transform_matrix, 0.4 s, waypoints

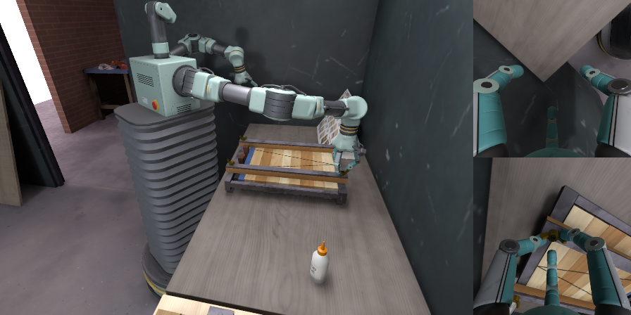R 352 -695 131, 0 0 -100, -53 85 0, 28, tips 0 -19 146, 25 8 148, -18 10 147. L 547 33 240, 23 -8 -97, -93 -31 -20, 100, tips 0 58 147, 51 -29 146, -50 -29 147. Base. Camera -518 -1083 663, 58 66 -48, 74 -67 -3
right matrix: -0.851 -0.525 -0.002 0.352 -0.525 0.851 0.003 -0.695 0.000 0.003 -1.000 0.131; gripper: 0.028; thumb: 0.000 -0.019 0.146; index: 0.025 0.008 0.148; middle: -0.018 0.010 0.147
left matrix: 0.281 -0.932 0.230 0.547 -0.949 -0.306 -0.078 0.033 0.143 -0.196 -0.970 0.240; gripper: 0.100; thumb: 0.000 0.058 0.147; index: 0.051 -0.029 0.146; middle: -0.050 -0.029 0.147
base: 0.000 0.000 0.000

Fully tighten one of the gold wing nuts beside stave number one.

right matrix: -0.579 -0.815 -0.001 0.344 -0.815 0.579 0.002 -0.697 -0.001 0.002 -1.000 0.140; gripper: 0.009; thumb: 0.000 -0.022 0.147; index: -0.002 0.010 0.139; middle: -0.017 0.010 0.147
left matrix: 0.281 -0.931 0.231 0.547 -0.949 -0.306 -0.077 0.033 0.142 -0.197 -0.970 0.240; thumb: 0.000 0.058 0.146; middle: -0.052 -0.029 0.146
base: 0.000 0.000 -0.001
